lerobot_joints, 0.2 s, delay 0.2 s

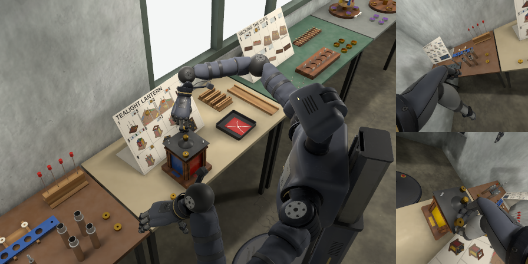R joints 102 50 -101 82 131 -73 -67, 548 -216 196, 0 0 -100, -5 100 0, 17, tips 15 30 124, 24 61 125, 6 61 125, -10 42 56, -22 42 51. L joints 68 63 -18 119 76 -113 38, 442 343 348, 0 0 -100, -100 0 0, 96, tips 15 12 123, 21 -106 124, 4 -106 125, -13 -107 122, -28 -104 102. Torso joints 605. Base. Camera 205 870 1287, 18 -69 -70, -97 -26 0
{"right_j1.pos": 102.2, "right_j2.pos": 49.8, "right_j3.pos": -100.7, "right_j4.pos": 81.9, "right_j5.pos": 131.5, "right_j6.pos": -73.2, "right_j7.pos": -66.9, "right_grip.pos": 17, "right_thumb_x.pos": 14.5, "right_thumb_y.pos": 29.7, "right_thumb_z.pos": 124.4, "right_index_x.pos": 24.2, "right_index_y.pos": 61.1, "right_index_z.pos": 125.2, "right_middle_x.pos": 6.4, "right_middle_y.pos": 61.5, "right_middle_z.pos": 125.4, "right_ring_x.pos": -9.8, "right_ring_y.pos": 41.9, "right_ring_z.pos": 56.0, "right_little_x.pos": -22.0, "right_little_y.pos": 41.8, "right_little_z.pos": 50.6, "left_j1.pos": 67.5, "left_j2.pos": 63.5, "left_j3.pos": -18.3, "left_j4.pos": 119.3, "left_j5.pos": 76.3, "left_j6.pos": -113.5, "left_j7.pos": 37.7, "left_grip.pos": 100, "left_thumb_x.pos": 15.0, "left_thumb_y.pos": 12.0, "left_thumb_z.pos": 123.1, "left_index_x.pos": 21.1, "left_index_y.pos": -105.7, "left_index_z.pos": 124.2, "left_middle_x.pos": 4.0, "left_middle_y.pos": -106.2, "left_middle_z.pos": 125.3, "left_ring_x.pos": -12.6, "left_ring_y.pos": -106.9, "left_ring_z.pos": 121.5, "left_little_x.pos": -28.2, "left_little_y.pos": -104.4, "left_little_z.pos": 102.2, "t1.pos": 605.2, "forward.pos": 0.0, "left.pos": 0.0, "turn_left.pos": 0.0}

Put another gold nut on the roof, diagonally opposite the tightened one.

{"right_j1.pos": 103.1, "right_j2.pos": 53.4, "right_j3.pos": -102.3, "right_j4.pos": 88.4, "right_j5.pos": 126.5, "right_j6.pos": -63.9, "right_j7.pos": -52.7, "right_grip.pos": 2, "right_thumb_x.pos": 15.5, "right_thumb_y.pos": 42.5, "right_thumb_z.pos": 121.2, "right_index_x.pos": 23.1, "right_index_y.pos": 55.4, "right_index_z.pos": 123.5, "right_middle_x.pos": 6.1, "right_middle_y.pos": 54.7, "right_middle_z.pos": 123.4, "right_ring_x.pos": -9.9, "right_ring_y.pos": 42.1, "right_ring_z.pos": 55.9, "right_little_x.pos": -21.5, "right_little_y.pos": 41.5, "right_little_z.pos": 50.6, "left_j1.pos": 67.5, "left_j2.pos": 63.4, "left_j3.pos": -18.4, "left_j4.pos": 119.2, "left_j5.pos": 76.2, "left_j6.pos": -113.4, "left_j7.pos": 37.6, "left_grip.pos": 100, "left_thumb_x.pos": 15.0, "left_thumb_y.pos": 12.0, "left_thumb_z.pos": 123.1, "left_index_x.pos": 21.1, "left_index_y.pos": -105.7, "left_index_z.pos": 124.2, "left_middle_x.pos": 4.0, "left_middle_y.pos": -106.2, "left_middle_z.pos": 125.3, "left_ring_x.pos": -12.6, "left_ring_y.pos": -106.9, "left_ring_z.pos": 121.5, "left_little_x.pos": -28.2, "left_little_y.pos": -104.4, "left_little_z.pos": 102.2, "t1.pos": 605.2, "forward.pos": 0.0, "left.pos": 0.0, "turn_left.pos": 0.0}
